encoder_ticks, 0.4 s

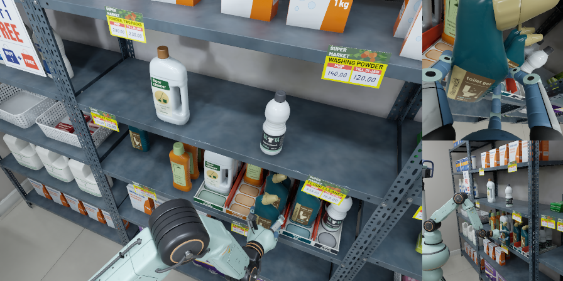R joints 41 42 113 -38 -60 106, 572 -333 143, 96 -13 -25, -14 -99 0, 74, tips 0 -79 146, 18 20 148, -19 22 148. Torso joints 313. Base. Camera -40 -375 1071, 66 30 -69, 41 -91 0
2512,2530,3335,1613,1361,3251,74,0,-79,146,18,20,148,-19,22,148,313,0,0,2048

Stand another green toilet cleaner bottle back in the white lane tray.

2585,2588,3179,1494,1408,3362,59,0,-49,152,13,-1,142,-12,0,142,313,0,0,2048
